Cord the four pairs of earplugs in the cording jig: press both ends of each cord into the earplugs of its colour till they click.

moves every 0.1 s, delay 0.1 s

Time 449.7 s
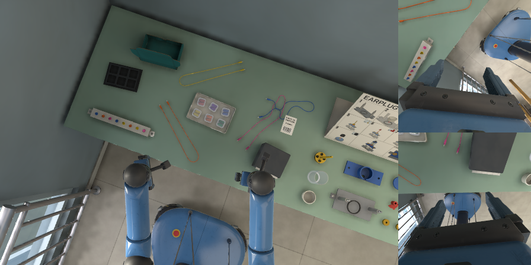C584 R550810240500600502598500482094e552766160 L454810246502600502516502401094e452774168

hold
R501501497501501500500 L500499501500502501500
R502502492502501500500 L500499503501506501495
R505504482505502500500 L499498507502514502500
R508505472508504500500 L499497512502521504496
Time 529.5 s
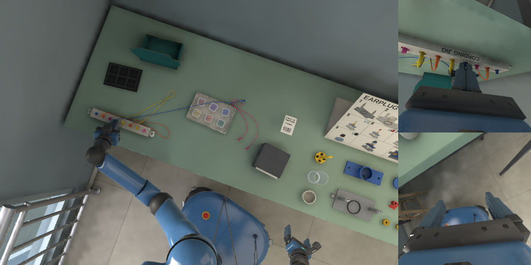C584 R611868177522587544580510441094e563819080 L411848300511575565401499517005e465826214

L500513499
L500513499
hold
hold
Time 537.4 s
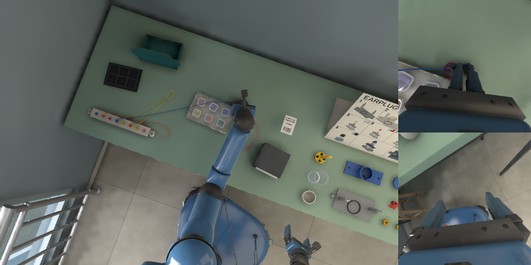C584 R611868177522587544581510441094e563819080 L551856322509587549598500481013e514827224

hold
L498502500
hold
hold
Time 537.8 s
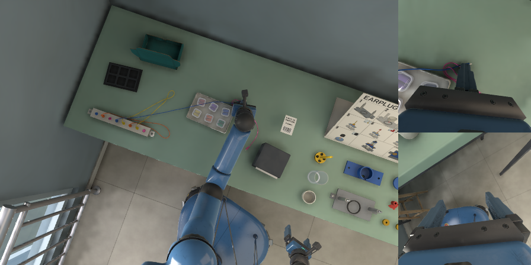C584 R611868177522587544580510441094e563819080 L551856322509587549598500481000e514827224

L500501500
L502499499500500500500
L506497500500501499500
L511496501499501498500
L516496502498501496500
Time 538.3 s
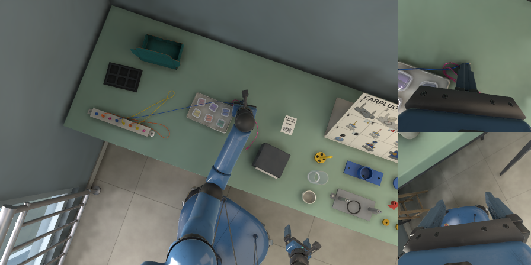C584 R611868177522587544581510442094e563819080 L552855322510587549598500480000e514827224

L520497503498501495500
L522497505498501494500
L523498505498501494500
L524498505498501494500
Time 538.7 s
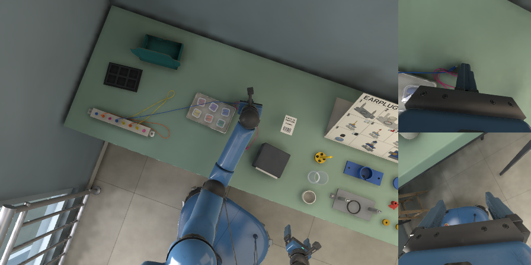C584 R611868177522587544580510441094e563819080 L560854324517587546597492479000e517824227

L524498505498501494500
L525498505499501494500
L525498505499501494500
L524498505498501495500
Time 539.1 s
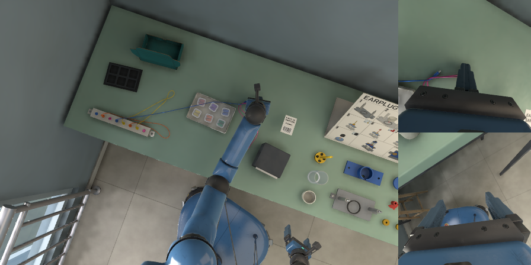C584 R611868177522587544581510441094e563819080 L571853326525587543596483478000e520821232

L522498505498502495500
L516499503499501496500
L511499502
L505499501500500499500
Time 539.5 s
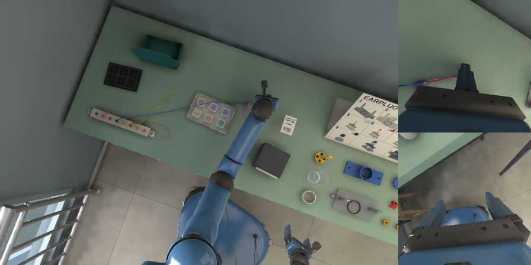C584 R611868177522587544580510441094e563819080 L581853328532586540594475477000e524818235

L501499500
hold
hold
hold
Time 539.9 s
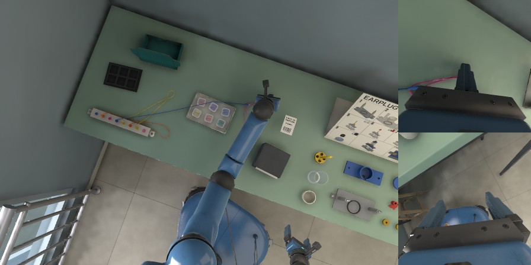C584 R611868177522587544581510441094e563819080 L582853328533585540594475477000e524817236

hold
hold
L503500501499501500500
L507500502498502500500
L512500503497503499500
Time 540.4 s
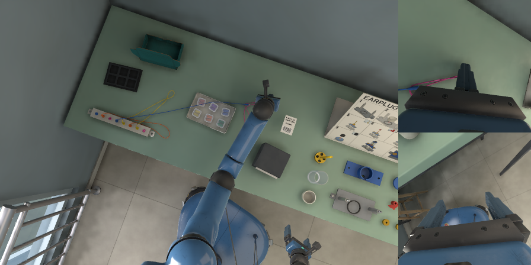C584 R611868177522587544581510441094e563819080 L582853328533586540594475477000e524817236

L516501504496503499500
L519500505496503499500
L520500505496504498500
L519500506495504498500
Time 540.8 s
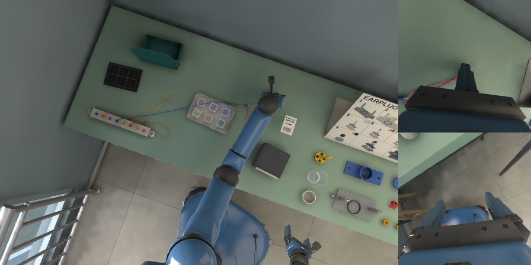C584 R611868177522587544580510441094e563819080 L589853330536587533592472474000e528811242

L517500505495504499500
L513499503497503499500
L507499501
L498499498
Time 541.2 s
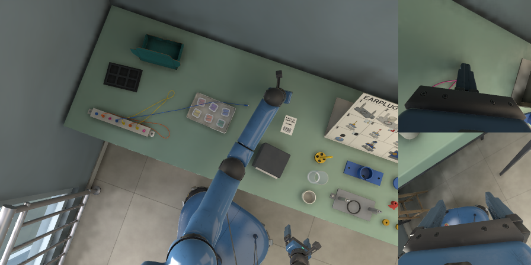C584 R611868177522587544580510441094e563819080 L597853332539588526590468471000e533803248

L489498495501499500500
L478497489502497500500
L468495483503495500500
L463494479504494500500
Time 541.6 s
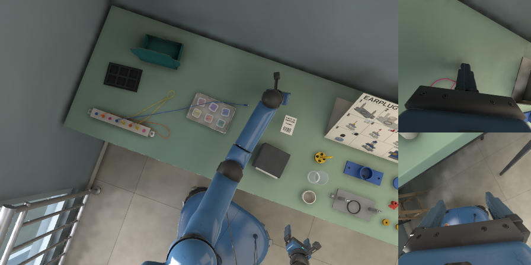C584 R611868177522587544580510441094e563819080 L592852330539588527591469472000e530808244

L462495476504495500500
L464497471502495500500
L466498467500495500500
L468499464499496501500
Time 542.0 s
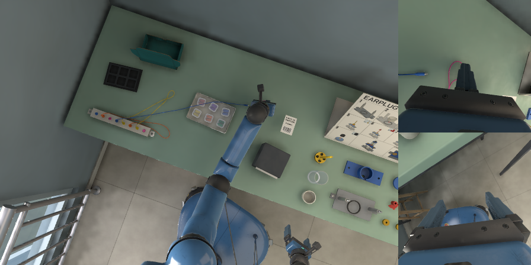C584 R611868177522587544581510441094e563819080 L576850319537586535593470478000e519822230

L469501462499497501500
L468501461498496501500
L468500461498495501500
L467501462498495502500
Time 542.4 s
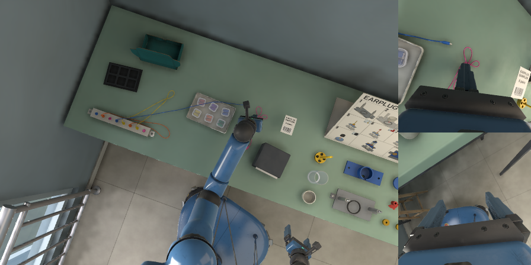C584 R611868177522587544581510441094e563819080 L562850303534587536594470484000e510830215

L464502464498493505500
L461502467497491507500
L459502468497489509500
L458503469497488510500
